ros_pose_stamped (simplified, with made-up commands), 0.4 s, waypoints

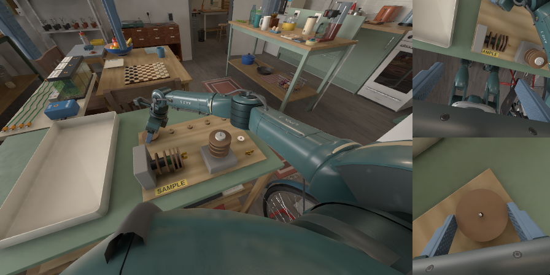R 617 34 30, 17 42 -89, 92 -39 -1, 76. L 413 60 424, 0 0 -100, 0 -100 0, 110. Base. Head -22 46. Camera 104 -29 484, 64 -25 -73, -37 -93 0
right_pose: {position: {x: 0.6169, y: 0.0338, z: 0.0301}, orientation: {x: -0.810, y: -0.538, z: -0.193, w: 0.133}}
right_gripper: {position: 0.0765}
left_pose: {position: {x: 0.4125, y: 0.0595, z: 0.4237}, orientation: {x: 1.000, y: 0.001, z: 0.000, w: 0.000}}
left_gripper: {position: 0.1100}
base: {forward: 0.0000, left: 0.0000, turn_left: 0.000}
head: {pan: -0.377, tilt: 0.811}

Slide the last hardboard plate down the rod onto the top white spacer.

right_pose: {position: {x: 0.6170, y: 0.0338, z: 0.0304}, orientation: {x: -0.810, y: -0.538, z: -0.194, w: 0.133}}
right_gripper: {position: 0.0635}
head: {pan: -0.377, tilt: 0.810}
